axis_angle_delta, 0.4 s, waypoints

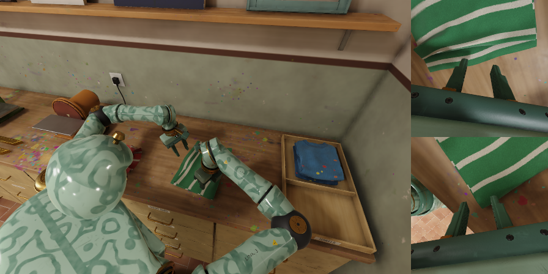R 457 -52 88, 2 15 -99, 100 -9 0, 39. L 519 138 98, 14 -18 -97, -95 24 -18, 40. Base. Camera 119 -319 738, 57 45 -68, 61 -79 -1

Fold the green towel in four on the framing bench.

right position: 0.6 -1.8 -1.4; rotation: 0.13 0.01 0.99 18.8; gripper: 4.0
left position: -9.0 -5.6 -2.1; rotation: -0.04 0.38 0.92 29.0
base: 0.0 0.0 0.0
